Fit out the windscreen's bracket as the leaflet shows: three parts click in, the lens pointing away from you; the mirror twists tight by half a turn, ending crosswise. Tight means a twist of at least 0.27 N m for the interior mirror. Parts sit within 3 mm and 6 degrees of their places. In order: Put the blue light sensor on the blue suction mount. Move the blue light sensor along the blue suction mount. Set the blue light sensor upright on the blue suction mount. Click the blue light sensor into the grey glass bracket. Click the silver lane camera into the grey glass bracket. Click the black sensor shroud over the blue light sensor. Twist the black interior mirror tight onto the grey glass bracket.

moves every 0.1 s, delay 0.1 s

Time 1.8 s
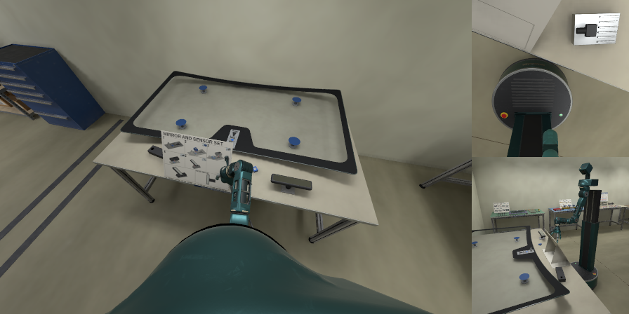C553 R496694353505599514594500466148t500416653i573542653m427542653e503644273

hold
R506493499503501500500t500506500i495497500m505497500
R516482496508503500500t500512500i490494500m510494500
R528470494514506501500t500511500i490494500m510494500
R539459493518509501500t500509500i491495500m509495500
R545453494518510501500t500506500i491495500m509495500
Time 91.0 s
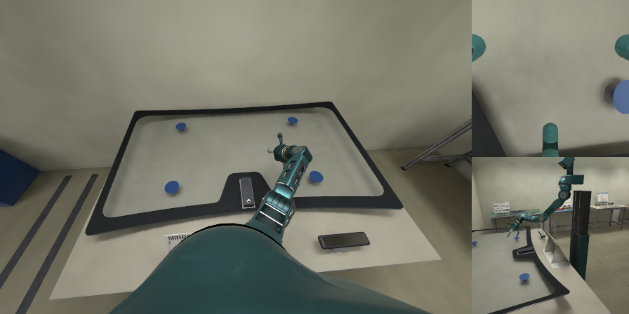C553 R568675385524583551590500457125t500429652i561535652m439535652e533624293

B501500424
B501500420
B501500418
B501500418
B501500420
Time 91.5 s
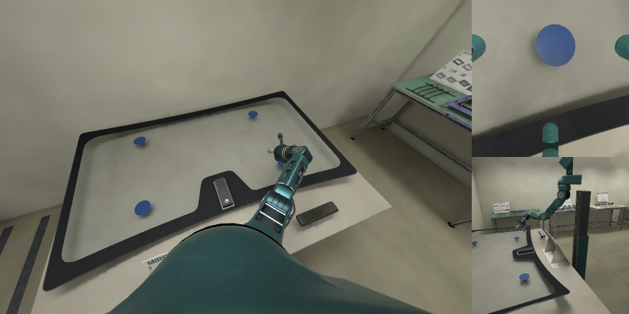C553 R568675385524583551590500457125t500429652i561535652m439535652e533625293

B501500422
B501500427
B500500433
B500500441
R499499500 B501500450
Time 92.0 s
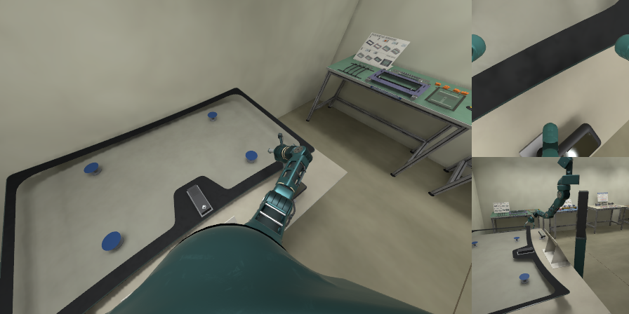C553 R568675385524583551590500457125t500429652i561535652m439535652e533624293

B501500459
R498500501 B500500470
B500500481
hold
R498500500
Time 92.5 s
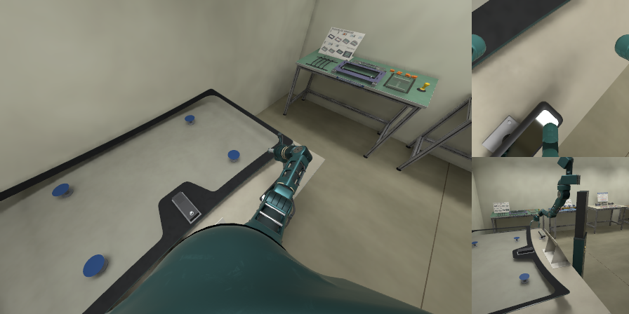C553 R568675385524583551590500457125t500429652i561535652m439535652e533625293

hold
hold
hold
hold
hold
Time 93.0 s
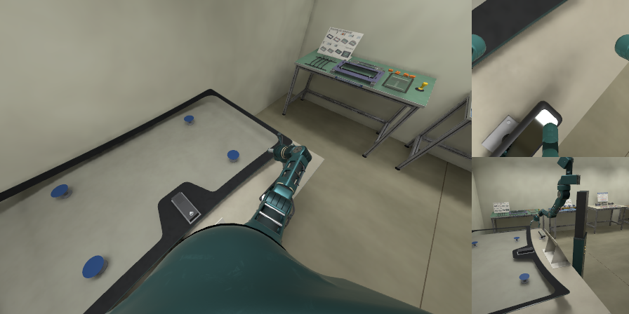C553 R567675385525583551590500457125t500429652i561535652m439535652e533625293

R498502488496504501500
R495503476492508502500
R491505462488512503500
R489506454485515503500
R488508451483517501500
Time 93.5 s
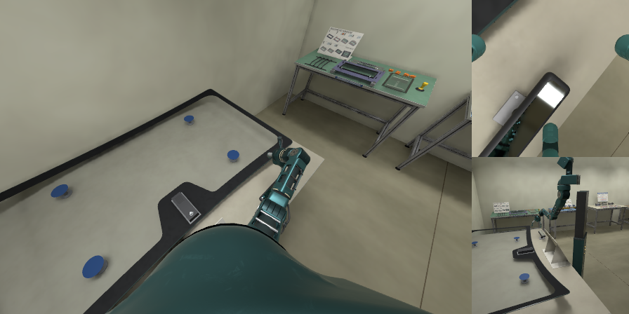C553 R565677373527589536584496446125t500429652i561535652m439535652e529630288

R488508454482517499500
R488509459483516498500
R489512466484514498500
R492517477489509498500
R496519487494505499500
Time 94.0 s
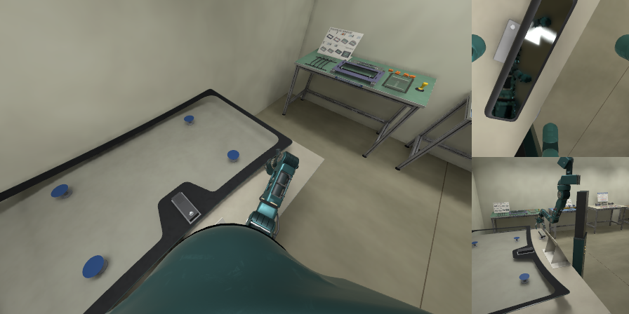C553 R559682351534594501566477429125t500429652i561535652m439535652e521637281

R499514494
R500505498499500500500
hold
hold
R503508501493500504500t500502500i497498500m503498500
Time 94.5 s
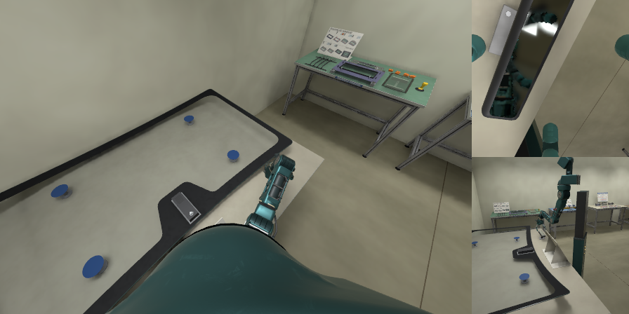C553 R558687348535594497564474428125t500429652i561535652m439535652e519639280

R507516501487500507500t500507500i495497500m505497500
R508521502485500508500t500509500
R507523501488500507500t500503500i495497500m505497500
R504521500493500505500t500501500i496497500m504497500
R501518499
